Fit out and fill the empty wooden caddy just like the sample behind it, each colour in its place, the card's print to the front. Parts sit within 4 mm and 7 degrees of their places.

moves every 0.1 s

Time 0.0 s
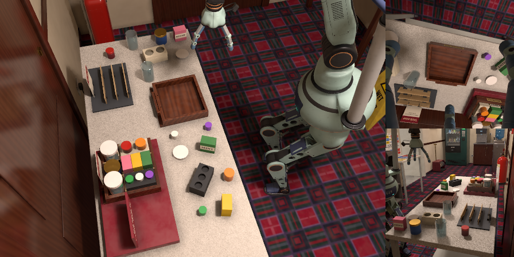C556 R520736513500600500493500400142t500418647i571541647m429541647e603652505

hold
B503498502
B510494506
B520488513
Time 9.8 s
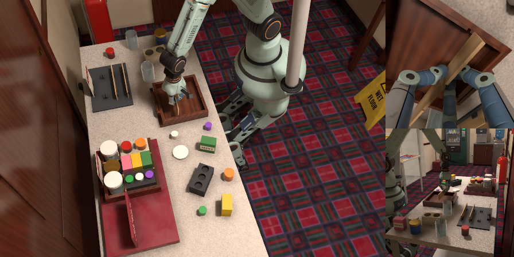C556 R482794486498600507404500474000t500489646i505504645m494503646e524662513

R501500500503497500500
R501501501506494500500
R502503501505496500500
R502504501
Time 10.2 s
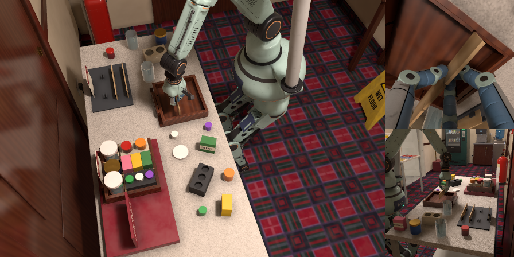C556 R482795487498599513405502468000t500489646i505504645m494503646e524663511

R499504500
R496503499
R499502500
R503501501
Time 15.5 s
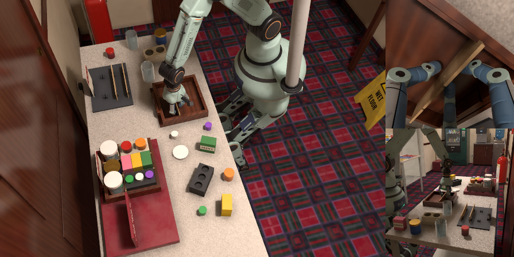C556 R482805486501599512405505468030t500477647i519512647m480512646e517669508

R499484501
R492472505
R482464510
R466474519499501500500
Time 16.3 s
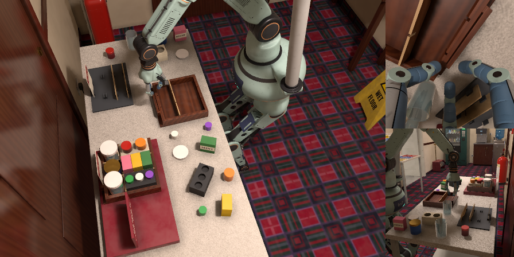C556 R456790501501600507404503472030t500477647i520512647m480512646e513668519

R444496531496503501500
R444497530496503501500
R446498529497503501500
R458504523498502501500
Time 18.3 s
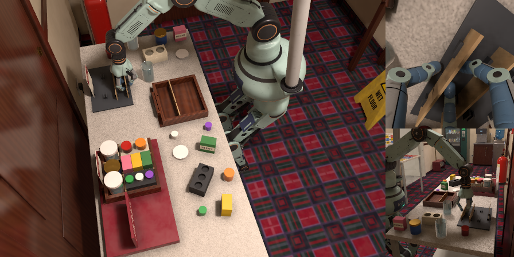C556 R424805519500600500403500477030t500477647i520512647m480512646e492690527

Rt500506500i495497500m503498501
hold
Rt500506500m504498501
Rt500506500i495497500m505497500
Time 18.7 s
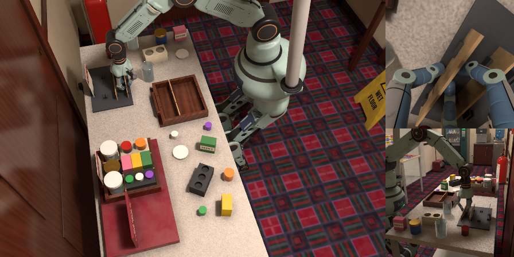C556 R424805519500600500403500477020t500483647i515509647m483510647e492690527

Rt500506500i495497500m505497500
Rt500506499i495497499m506497499
Rt500506499i495497499m506497499
Rt500501500i495497500m505497500
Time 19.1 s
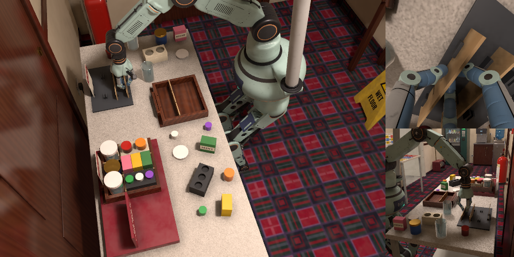C556 R424805519500600500403500477009t500489647i511507647m488507647e492690527

Ri500499500m504497500
Ri501500500m505497500
Rt500501499m505496499
Rt500503499i498498499m502498499
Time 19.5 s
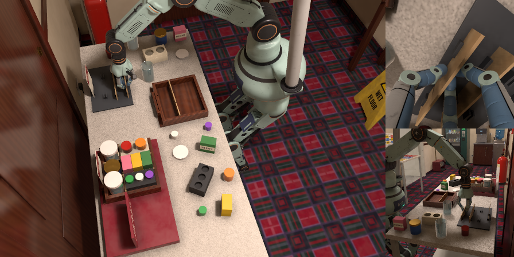C556 R424805519500600500403500477006t500488647i511506647m493505648e492690527

Rt500509496i490494495m508494494
Rt500515492i483490489m515490488
Rt500518490i481488487m519488485
R500497500i483489488m517488487
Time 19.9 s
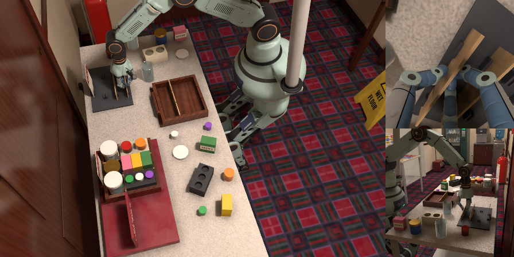C556 R424805519500600500403500477001t500490647i506504645m495504645e492690527

R500491500i482489488
R502482499500499500500i483489488
R505473499500498500500
R515469497500490501500
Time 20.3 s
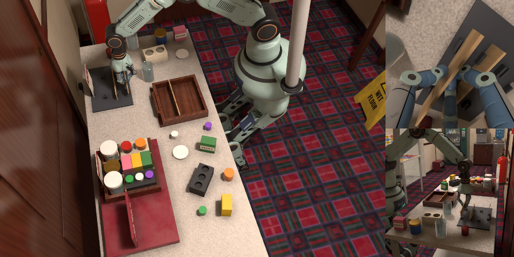C556 R425798518500600500403500476000t500490647i506504645m495504645e496685528

R530469495500479502500
R541475493500471502500
R546484492501467501500m517489487
R546492492501466501500
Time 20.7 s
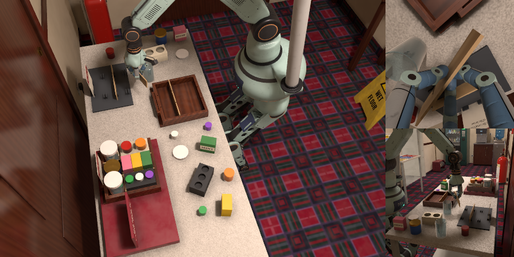C556 R444787515496600500424497435000t500490647i506504645m495504645e509670527

R548496491501466502500
R548497491501467502500
R549497491502466502500
R548497492502466502500
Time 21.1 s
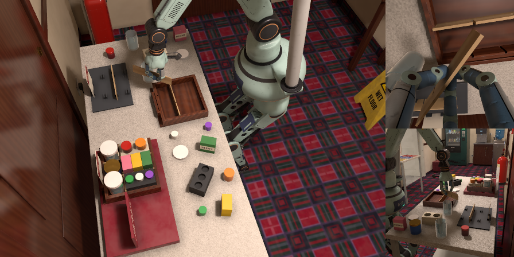C556 R462786511492600499461496408000t500490647i506504645m495504645e523659527

R547497492502467501500
R548497491502467502500
R549498491503467502500
R540506493502474501500
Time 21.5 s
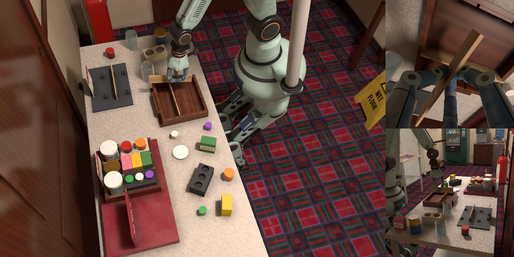C556 R486785506489599498516500401000t500490647i506504645m495504645e536652528

R525518495501483501500
R511522498501492500500
R504517499
R501510500
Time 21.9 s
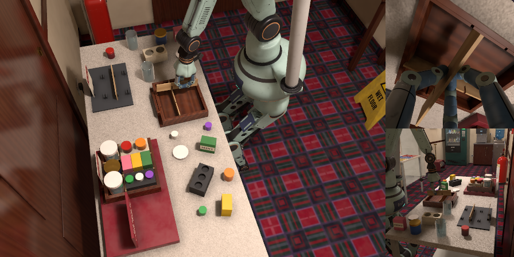C556 R490793506489599498526501404000t500490647i506504645m495504645e534654525

hold
hold
hold
R500502502502500500500
R500505503503501501500
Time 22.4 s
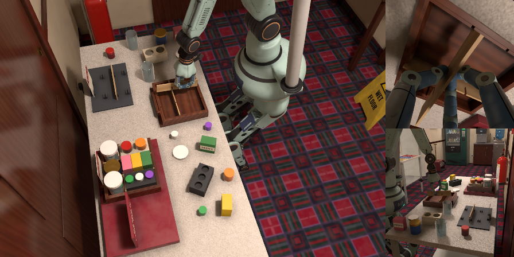C556 R490794506489599499526502403000t500490647i506504645m495504645e533655525

R500505499
R501503496501500501500
R500502499
R499501503
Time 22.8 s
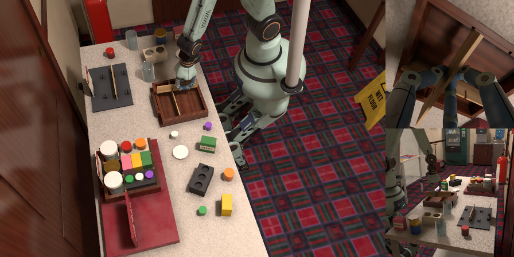C556 R490795506488599502525505403000t500490647i506504645m495504645e531656523

R500501501
R501501497
R500502499
R499502503
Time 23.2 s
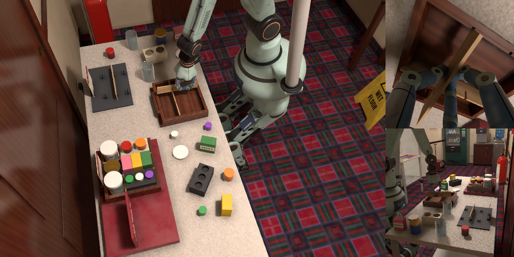C556 R490796506488599502525505403000t500490647i506504645m495504645e531656523

R500502502500500499500
R502502498500500498500
R501503499501500498500
R499503502501500498500
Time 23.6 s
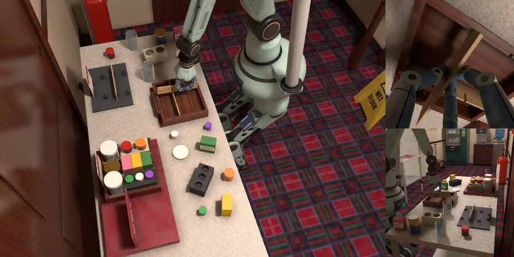C556 R491797506490599502525504403000t500490647i506504645m495504645e530657523

R500503501501500497500
R501502497501500496500
R501502498501500497500
R501502501
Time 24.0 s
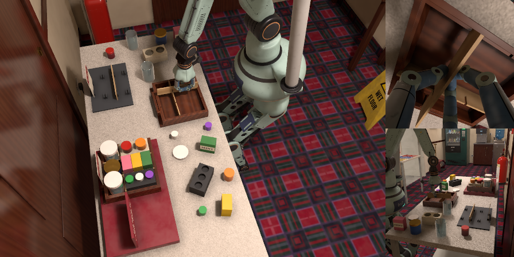C556 R491798506495600503526505403000t500490647i506504645m495504645e528658522

R500501503500500499500
R500501503
R501501501500500499500
R501501499
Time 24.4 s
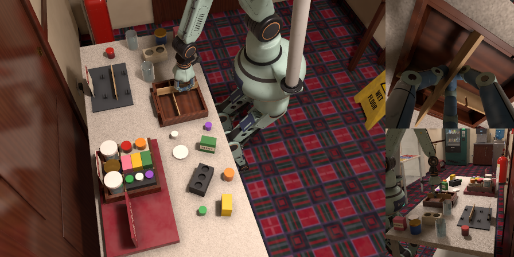C556 R490798506496600503526504403000t500490647i505505645m495505645e527658522

R502501498501500499500
R502501498
R501500499500500499500
R501500501
